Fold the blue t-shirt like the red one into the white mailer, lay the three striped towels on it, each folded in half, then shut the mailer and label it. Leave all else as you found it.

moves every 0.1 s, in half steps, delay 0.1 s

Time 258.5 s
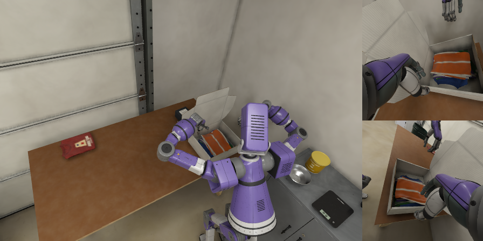C545 R641783535500600500400500503049t515515625i521579625m504579626r487580622e717760492 L552779510500600500462500408033t515477625i521429625m504429626r487428622e494741431

R497454532500534500500 L488462498500470500500t500503500i500497500m500497500r500498500
R497456532500534500500 L488464498500472500500t500502500i500498500m500498500
R497456530500534500500 L486464497500472500500t500504500i500496500m500496500r500496500
R497454530502534500500 L486462497500472500500t500502500i500499500m500499500r500498500e506476498
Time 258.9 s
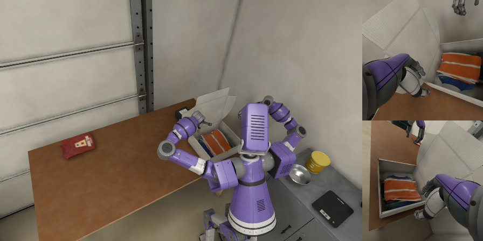C545 R640774542500600499404500527049t515515625i521579625m504579626r487580622e714757495 L549772509500600500482500402039t515480625i521426626m504426626r487426622e495737430

R495452532502534500500 L488460498500470500500t500504500i500497500m500497500r500496500e508472500
R495454532500534500500 L488462498500472500500t500502500r500499500e510472502
R495454534500534500500 L486462499498472500500t500504500i500496500m500496500r500496500
R493454534500534500500 L486460501498470500500t500501500i500498500m500498500r500499500
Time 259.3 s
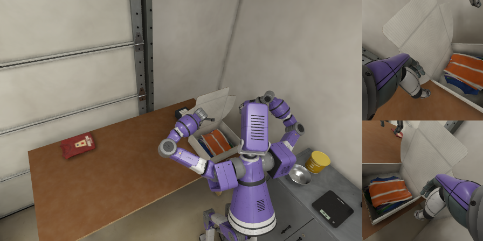C545 R639764548500600500413500550049t515515625i521579625m504579626r487580622e710753499 L547763509500600500502500400045t515483625i521423626m504423626r487423622e496732430

R490452538502534500500 L486458503500468500500t500503500i500497500m500498500r501497500
R486454539502534500500 L484458507500468502500
R482452543500534500500 L482454511500468502500
R480454545500534498500 L481454513500468500500e517482525
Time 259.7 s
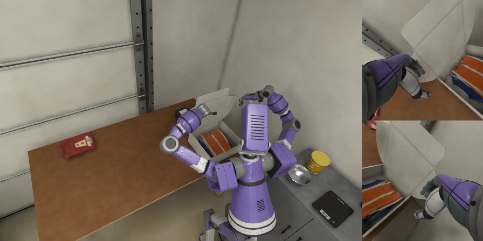C545 R636754557500600499428500570049t515515625i521579625m504579626r487580622e703748504 L543754510500600500525500403050t515486625i521421626m504421626r488420622e499726433

R480452547502534498500e453460522 L481454513500466500500e507494516
R480454545502532500500 L483456513500468500500e521476525
R484460537502526500500 L488460511500472502500
R487470527502520500500 L492470510500480502500
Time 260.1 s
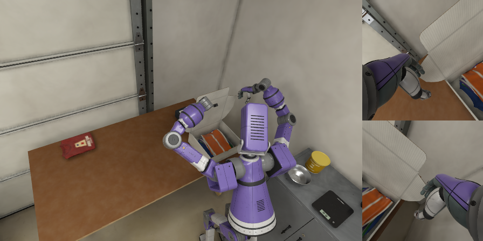C545 R633745566500600500445500584049t515515625i521579625m504579626r487580622e693740508 L540745513501600500546500411050t515486625i521420626m504421626r488420622e503722438

L494488504
R498496504 L498496502500496500500
R500500500
R500500500500500500500 L500500500
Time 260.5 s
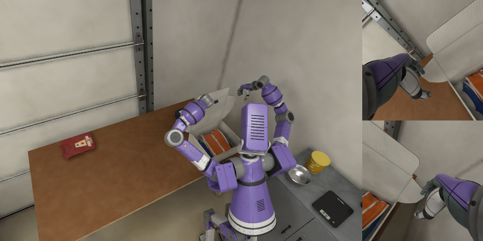C545 R632743568500600500449500586049t515515625i521579625m504579626r487580622e691739509 L539743514500600500551500414050t515486625i521420626m504421626r488420622e504721439

R498500502m500499500r500499500 L498500502t500499500i500501500r500501500
R494502512 L494502512
R485504523t500502500i500498500m500498500r500498500 L487504523500502500500t500498500i500502500m500502500r500502500
R476506539t500505499 L478506539t501495499i500502499m500502499
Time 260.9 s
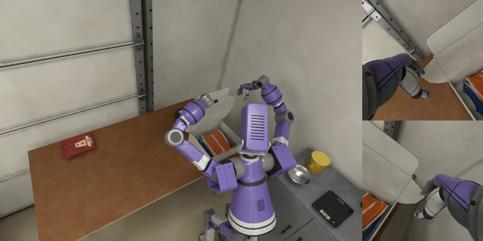C545 R630744570500600500449500586049t515515625i521579625m504578626r487579622e689738510 L538744516500600500550500414049t515485625i521421626m504421626r488421622e504721440

R468506549t500502500m500497500r500497500 L472508551t500498500i500502500m500503500r499502500
R464508555t500503500i500499500m500498500 L470508557t500496500i500502500m500502500r499502500
R466510555t500508499i500495500m500497499r500497500 L470508555502500502500t500492499i499505500m500503499r500504500
R470514549t499500500i500500501m500499500 L474514549t500501500i499500500m500501500r500503500e509504518
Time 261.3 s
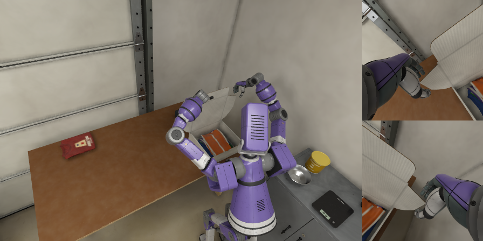C545 R623745581500600499449501586041t515519624i521576625m504575625r487576622e677736513 L532745527500600500550500413041t515480624i521424625m504425625r487424622e506723445

R474520541t500505500i500497500m500497500r500495499 L478522541t500495499i500503499m500503499r500505500
R483536527t500500501m500498500r500497499 L485536525t500501500i500502500m500501500r500502500
R491552514t500501500m500499500r500495500 L494552512t500499500i500501500m501500500r500504500
R498562504t500507498i500494499m500498499r500496500 L498562504t500494499i500503500m500501500r500503500
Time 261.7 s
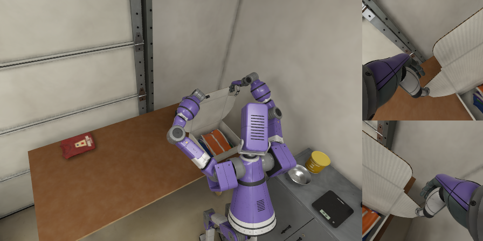C545 R620753587500600500449500586036t515522624i521573625m504573625r487572621e672739515 L528753533500600500550500413036t515478624i521427625m504426625r487428622e506726447

R500560500t500504500i500496500m500495500r500496500 L500560502t500497500i500503500m500504500r500505500
R500552500i500496500r500497500 L500552500i500504500r500504500
R500538500t500501501i500497501 L500538500t500499501i500503500m500504500
R500520500i500499500m499500500 L500520500t500498501i500504501m500504501
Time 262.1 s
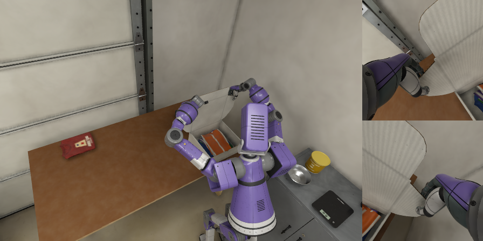C545 R619763587500600500449500586027t515526624i521569625m504568625r487568622e676746515 L528763533500600500550500413029t515475624i521431625m504430625r487433622e504731447

Rt500508498i500496499m500498499 Lt500500501i501500500m500500501
Rt500501500i500498500m500499500 L500500498t500493498i500504499m500502499
Rt500506499i500496500m500498500r500495500 Lt500496500i500504500m500504500r500503500
Rt500498501i500500501r500498500 Lt500496500m500505500r500505500
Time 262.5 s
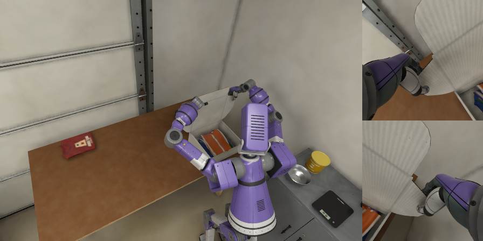C545 R620764587500600500449500586021t515530624i521566625m504567625r487566622e676747515 L528764533500600500550500413021t515470623i521434625m504433625r487434622e503732447

Rt500502500i500496500m500496500r500495500 Lt500499501i500503501r500505500
Rt500502501i500496500m500496500r500495500 Lt500497500i500505500m500505500r500505500
Ri500495500m500496500 Lt500496500i500506500m500505500r500505500
Rt500503500i500495500m500496500r500495500 Lt500496500i500506500m500505500r500505500
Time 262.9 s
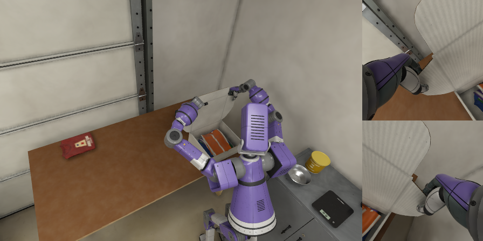C545 R620764587500600500449500586014t515532624i521561625m504563625r487560622e676747515 L528764533500600500550500413013t515467624i521440626m504439626r487440622e503732447

Rt500505500i500495500m500496500r500495500 Lt500496500i500506500m500505500r500505500
Ri500495500m500496500r500495500 Lt500496500i500506500m500505500r500506500
Rt499504500i500495500m500495500r500494500 Lt500496500i500507500m500506500r500506500
Rt499505500i500495500m500495500r500495500 Lt500496500m500506499
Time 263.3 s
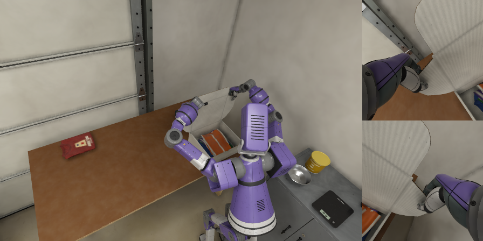C545 R620764587500600500449500586005t515537625i521555626m504558625r487554622e676747515 L528764533500600500550500413002t515463624i521446626m504445626r487447622e503732447

Rt499500500i500495500m500495500 Lt500496500i500502499
Rm500495500r500499500 Lt500493498i500505498m500501499r500505500
R500502500t500502499i500498499m500498500r501498499 Lt501485494i499509496m500502498
Rt501512497i499495498m500499499r501498499 Lt502479491i499513495m500504497r501504498
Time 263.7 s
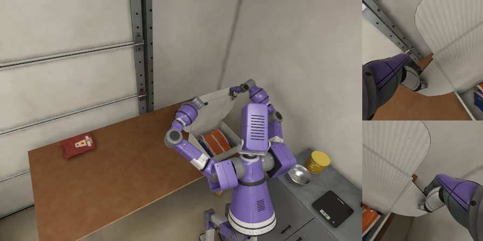C545 R620764587500600500449500586001t515536625i521552626m504553625r487552622e676747515 L528764533500600500550500413000t515462625i521448626m504448625r487449623e504732447

Rt502520493i499492496m501498498r501497499 Lr501505497
Rt503523491i499489495m501497497r500497499 Lm501504498r501506497
Ri499488495m500496498r500496498 Li498513495r501504498
Rm500496498 Lr501504498
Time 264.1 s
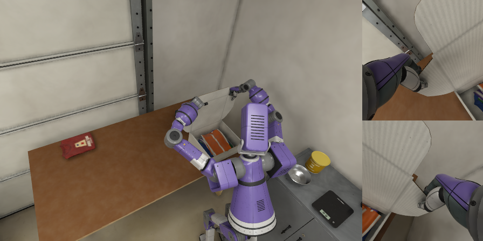C545 R620764587500600500449500586000t515539624i521552625m504553624r487552622e676747515 L528764533500600500550500413000t516461624i522449626m505448624r487450622e503732447

Rt502520492r501495498 Lm500504499r501504498
Rr501496498
hold
R500500500500502500500
R502500498500508500500e506492498 L502500498498494500500e504490500
R504500496500514500500 L504500496498486500500
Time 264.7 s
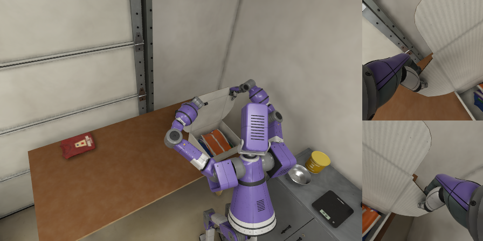C545 R620764587500600500451500587000t515539624i520552625m504553624r487552622e677746515 L528764533500600500551500414000t516462624i522449626m504449625r487450622e504731447

R504500492500520500500 L506500494500478500500
R504500490500526500500 L506500492500474500500
R504500488500530500500 L508500490500472500500
R504500488500530500500 L510500490500472500500
